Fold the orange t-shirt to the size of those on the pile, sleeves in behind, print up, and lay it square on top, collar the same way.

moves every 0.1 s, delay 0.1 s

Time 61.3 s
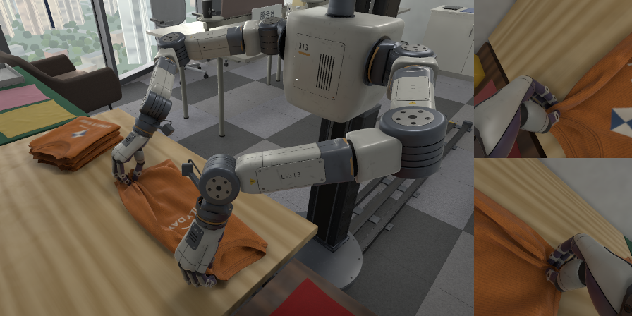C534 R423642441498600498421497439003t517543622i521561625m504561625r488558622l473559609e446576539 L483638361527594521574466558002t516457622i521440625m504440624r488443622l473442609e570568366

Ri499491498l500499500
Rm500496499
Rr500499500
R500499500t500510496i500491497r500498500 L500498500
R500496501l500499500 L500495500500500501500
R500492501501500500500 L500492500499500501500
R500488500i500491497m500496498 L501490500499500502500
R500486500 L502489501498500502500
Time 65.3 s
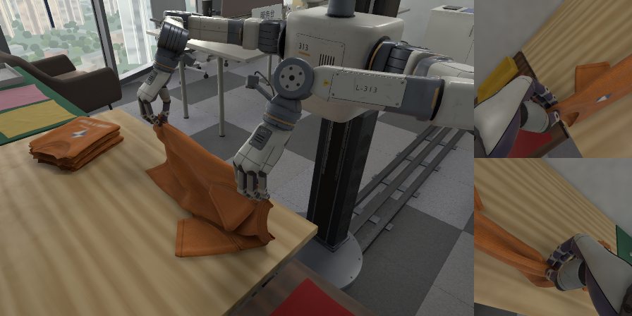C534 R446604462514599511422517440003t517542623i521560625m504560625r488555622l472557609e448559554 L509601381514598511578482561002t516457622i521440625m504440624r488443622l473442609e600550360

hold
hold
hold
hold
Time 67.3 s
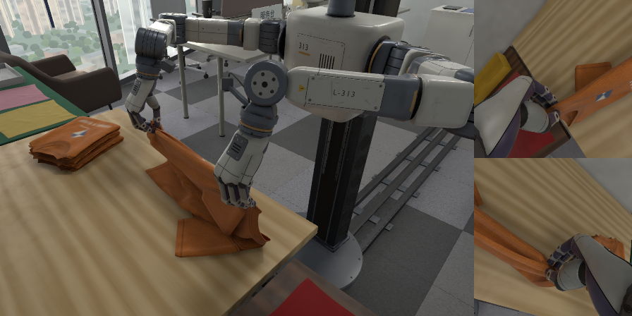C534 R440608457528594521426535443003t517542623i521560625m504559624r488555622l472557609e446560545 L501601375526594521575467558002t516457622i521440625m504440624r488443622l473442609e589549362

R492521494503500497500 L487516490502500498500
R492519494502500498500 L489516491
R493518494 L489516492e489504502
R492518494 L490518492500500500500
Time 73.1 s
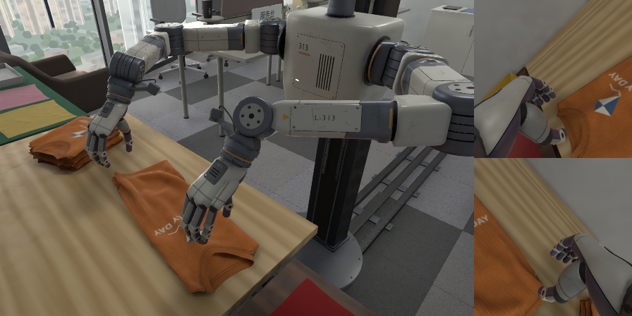C534 R420614431502600503446503416062t515508625i521585625m504585625r487586622l472588610e444566532 L485612368502600502579497561062t515492624i521415625m504415625r487414622l472412610e585555362

L504499505l501500500
L499501501500500500500
L499501500
L500500500
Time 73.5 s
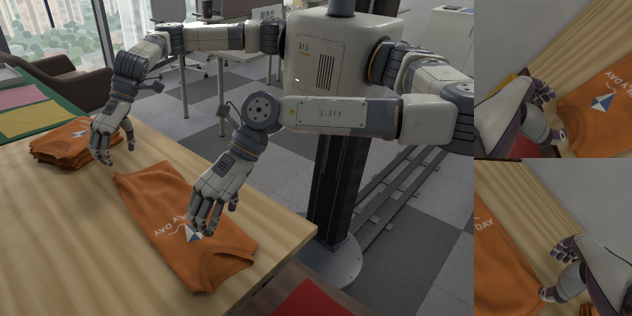C534 R423612429500600500449500414062t515508625i521585625m504586625r487586622l472588610e444565533 L487611371500600500579500562063t515492624i521414625m504414625r487414622l473411609e587554361

Ll499498499
hold
hold
hold
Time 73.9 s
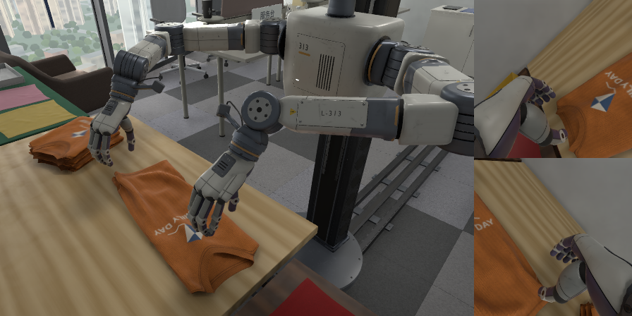C534 R423612429500600500449500414062t515508625i521585625m504586625r487586622l472588610e444565533 L488611371500600500579500561063t515492624i521414625m504414625r487414622l473413610e587554361

R500500499499501499500 Ll499497499
R501500498499503497500
R502500497498506495500
R503500496498508494500
R503501495497510492500e500498498
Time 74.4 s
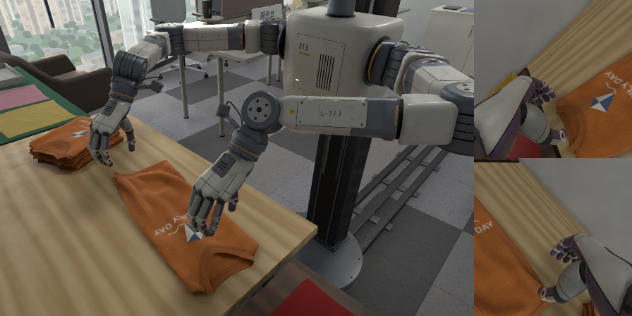C534 R423612429504600499446501416062t515508625i521585625m504586625r487586622l472588610e444566533 L488611371500600500579500561063t515492624i521414625m504414625r487414622l472413610e587554361

R503500494497511491500e500496497
R503500493496513489500
R504499492496515488500
R504500491495517486500
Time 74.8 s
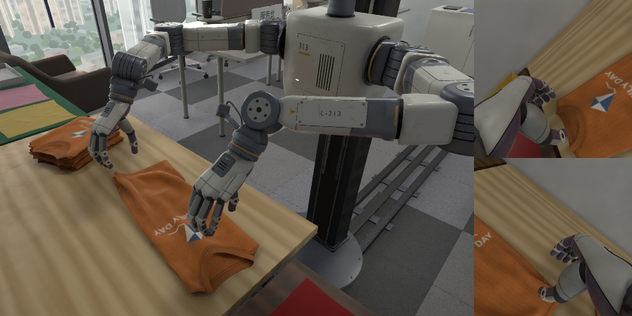C534 R424612427513599494436504423062t515508625i521585625m504586625r487586622l472588610e444565531 L488611371500600500579500561063t515492624i521414625m504414625r487414622l472413610e587554361

R504499490495519484500e500500493
R504500490495521483500e500498493
R503499489495523482500e500499491
R504498487495524481500e500499491
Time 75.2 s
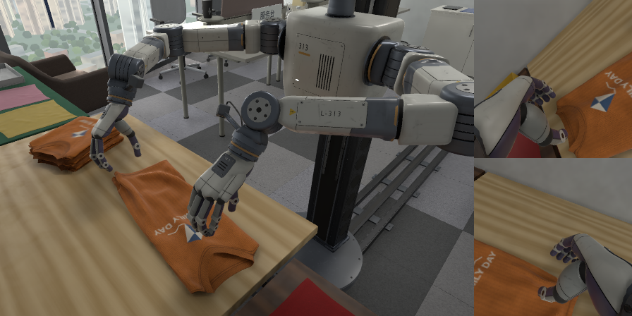C534 R427612422531593480420515442062t515508625i521585625m504586625r487586622l472588610e444565529 L488611371500600500579500561063t515492624i521414625m504414625r487414622l472413610e587554361

R503498486495526480500e500500491 Le500497500
R502498486495528479500e501501492
R501498487495529478500e501502492
R501499487495530477500e501502491
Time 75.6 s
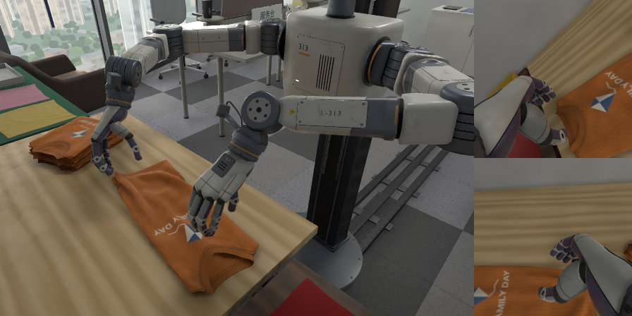C534 R428611416544581461411535470062t515508625i521585625m504586625r487586622l472588610e444565525 L488611370500600500579500561063t515492624i521414625m504414625r487414622l472413610e587553361

R500499486496532476500e501499491
R499499486497533475500
R499499486497534475500
R498498487497535475500
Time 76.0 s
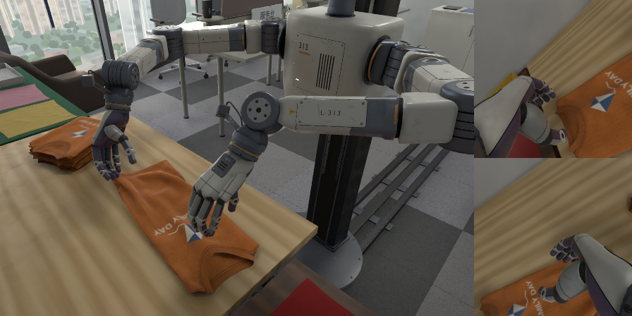C534 R429610410546562437421561504062t515508625i521585625m504586625r487586622l472588610e445566521 L488612371500600500579500561063t515492624i521414625m504414625r487414622l472413610e587554361

R498500488498536474500e502500489
R497502490499536473500e502499489
R497503491500536473500e502498489
R498504491501537473500e503500489
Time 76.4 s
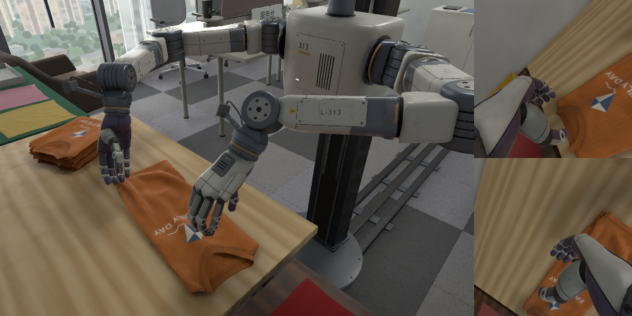C534 R427609404529546416456584531062t515508625i521585625m504586625r487586622l472588610e445566517 L488611371500600500579500561063t515492624i521414625m504414625r487414622l472413610e587553361

R498503492502537473500e503500489
R500504494502538473500e502500487
R501507496503537473500e502501488
R502504495504537473500
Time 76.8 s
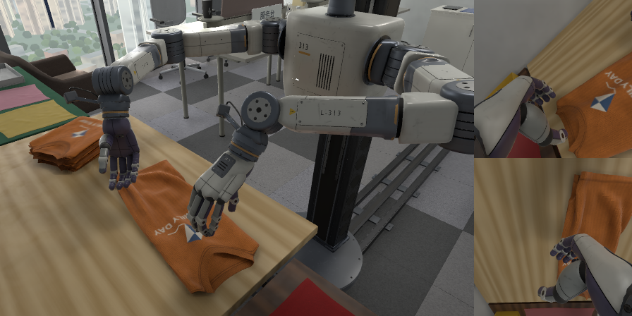C534 R425611401500542409508590542062t515508625i521585625m504586625r487586622l472588610e446566512 L488612371500600500579500561063t515492624i521414625m504414625r487414622l472413610e587554361

R503506497505537473500
R505507498505536474500
R506507498506535475500
R508505498506534475500
